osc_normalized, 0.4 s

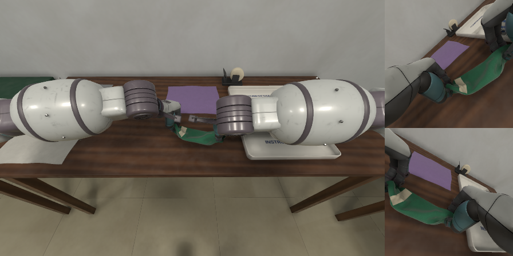R 593 -106 862, 0 1 -100, 96 -28 -1, 1, tips 22 49 151, 29 69 154, 5 71 154. L 641 82 860, 0 1 -100, -96 29 0, 0, tips 22 -54 151, 30 -72 154, 6 -63 151. Base. Head 0 49. Camera 233 0 1321, 66 0 -75, 0 -100 0

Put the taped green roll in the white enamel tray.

[-0.002, -0.001, 0.062, 0.000, 0.000, 0.000, 1.00, 0.000, 0.006, -0.004, 0.002, -0.009, -0.004, 0.004, -0.006, -0.003, 0.000, 0.002, 0.057, 0.000, 0.000, 0.000, 1.00, 0.004, -0.010, -0.002, -0.002, 0.007, -0.003, 0.000, 0.008, 0.002, 0.000, 0.000, 0.000, 0.000, 0.000]
